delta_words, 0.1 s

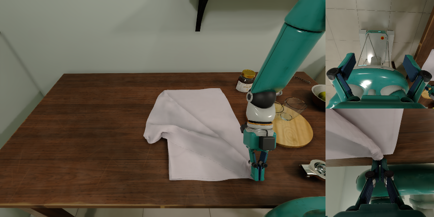R 278 481 212, 0 78 -62, 100 0 0, 3. L -81 275 -97, 0 100 0, 1 0 100, 96. Camera 506, -1 69 72, 100 1 0

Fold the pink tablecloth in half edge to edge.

R left 5 up 19 away 1 tipaway 1 open 2 L right 0
